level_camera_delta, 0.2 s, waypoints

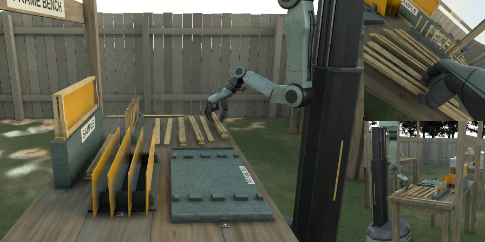R 178 405 1568, -2 100 0, -100 -2 -3, 22, tips 20 34 148, 31 75 150, 9 75 149, -14 49 71. Base. Camera 440, 0 26 97, 100 0 0

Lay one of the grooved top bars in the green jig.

R484481477500500500485t501517496i499492497m499492497r500501497 B500500500
